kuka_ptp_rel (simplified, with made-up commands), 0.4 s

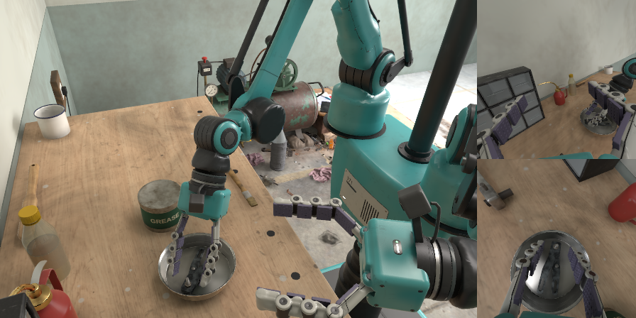R joints -22 38 148 16 61 149, 581 112 51, 36 41 -84, 75 -66 0, 52. L joints 43 19 151 86 75 94, 521 295 293, 84 -54 -7, -53 -84 5, 116. Torso joints 197. Camera 649 543 619, -28 -76 -59, -94 35 1

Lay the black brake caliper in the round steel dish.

R: PTP_REL {A1 1.09, A2 -10.48, A3 -8.32, A4 0.49, A5 0.47, A6 -1.15}
R: GRIP(69.9)
L: PTP_REL {A1 -0.01, A2 0.05, A3 0.01, A4 -0.01, A5 -0.01, A6 0.02}
